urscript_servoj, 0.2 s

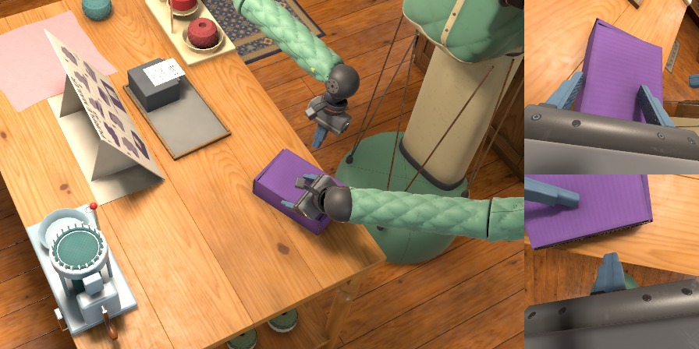R joints 75 28 -98 122 54 -84 82, 600 42 115, 27 4 -96, 26 -96 3, 0. L joints 71 50 -97 102 118 -39 -42, 727 116 79, -2 -75 -66, -93 -22 28, 82. Torso joints 763. Base. Camera 1530 852 1641, -39 -43 -81, -79 61 6
servoj([1.3049, 0.4953, -1.7029, 2.1308, 0.9422, -1.4651, 1.4250]) # right
rq_move(255) # right
servoj([1.2403, 0.8794, -1.6848, 1.7795, 2.0581, -0.6835, -0.7405]) # left
rq_move(64) # left
set_torso([0.763])
set_base([0.000, 0.000, 0.0000])

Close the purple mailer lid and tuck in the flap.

servoj([1.3687, 0.5812, -1.7598, 2.1940, 0.9200, -1.4770, 1.2912]) # right
rq_move(220) # right
servoj([1.2599, 0.8859, -1.7260, 1.8083, 1.9748, -0.6063, -0.7326]) # left
set_base([0.000, 0.000, 0.0004])
